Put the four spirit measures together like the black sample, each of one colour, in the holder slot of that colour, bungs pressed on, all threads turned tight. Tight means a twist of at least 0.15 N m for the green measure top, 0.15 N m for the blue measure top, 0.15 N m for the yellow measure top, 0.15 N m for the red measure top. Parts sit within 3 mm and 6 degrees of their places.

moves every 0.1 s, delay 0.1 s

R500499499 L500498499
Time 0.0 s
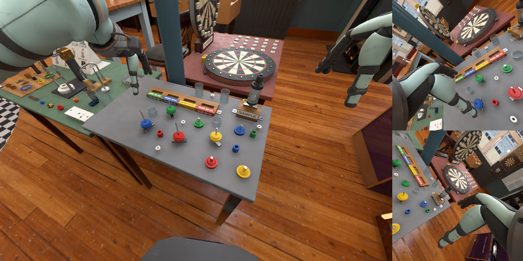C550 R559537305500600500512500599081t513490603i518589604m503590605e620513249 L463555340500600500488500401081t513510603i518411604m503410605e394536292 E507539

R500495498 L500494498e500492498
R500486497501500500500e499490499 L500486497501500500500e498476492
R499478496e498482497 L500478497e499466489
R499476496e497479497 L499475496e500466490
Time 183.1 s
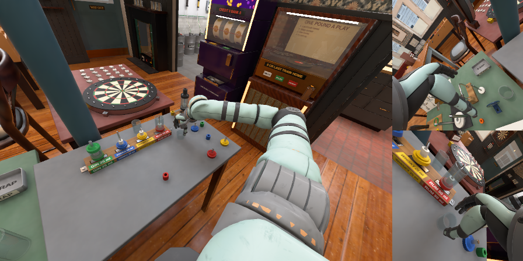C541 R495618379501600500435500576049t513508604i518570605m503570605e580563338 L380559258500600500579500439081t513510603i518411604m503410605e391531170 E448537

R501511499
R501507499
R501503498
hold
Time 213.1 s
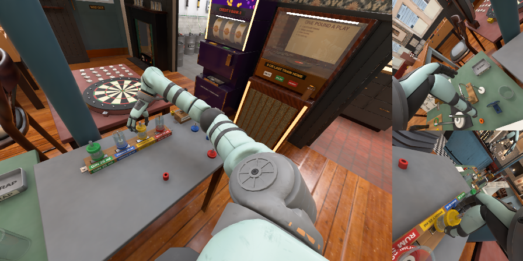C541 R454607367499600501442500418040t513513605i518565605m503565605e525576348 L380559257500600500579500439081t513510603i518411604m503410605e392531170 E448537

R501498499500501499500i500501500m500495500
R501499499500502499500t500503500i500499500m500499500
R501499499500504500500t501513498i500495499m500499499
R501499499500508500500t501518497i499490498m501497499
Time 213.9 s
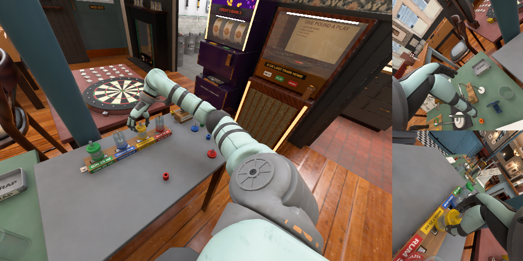C541 R454607366501600501423501436035t513516604i518563605m504563605e531578348 L380559257500600500579500439081t513510603i518411604m503410605e392531170 E448537

R501499499500548501500t502517496i500489497
R501499500500548501500t502519495i499488497m501493498e526502498
R501499500501548501500
R500499499501548500500e507497500
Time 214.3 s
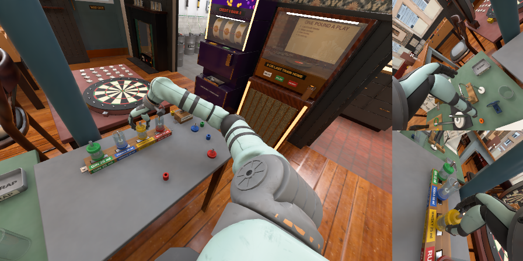C541 R454607367501600500400501500034t513516604i518562605m503562605e544580347 L380559258500600500579500439081t513510603i518411604m503410605e392531170 E448537

R500499499500548500500
R501499499500548501500
R501499500500548501500
R500499500500549500500
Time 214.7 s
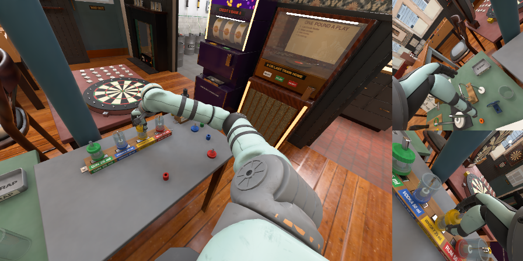C541 R454607367501600500426501568034t513516604i518562605m504562605e544578348 L380559258500600500579500439081t513510603i518411604m503410605e392531170 E448537

R500499500501549500500
R501499500501545500500
R501499499501527500500
R501498499500509499500
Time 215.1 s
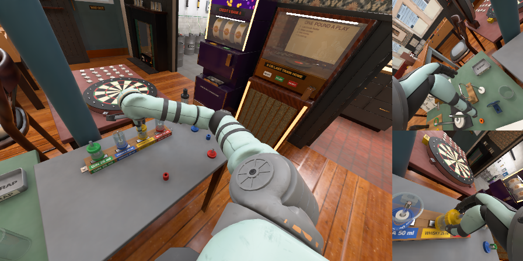C541 R454607367500600500490500599034t513516604i518562605m504562605e530577348 L380559258500600500579500439081t513510603i518411604m503410605e392531170 E448537

Rt502516497i500490498m500495499
R501498500500500500500t501512498i500492499m500496499
hold
R501499499t501510499i499494499m500497499
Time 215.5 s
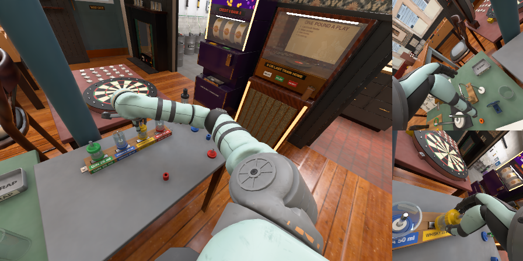C541 R454607367500600500498500600034t513516604i518562605m503562605e528577348 L380559258500600500579500439081t513510603i518411604m503410605e392531170 E448537

Rt500504500i500498500m500499500
R501499499500498500500t500500499i500501500m500501500
R501499499500496500500t500499500m500502500
R501499500500495500500t500499500i500502500m500502500
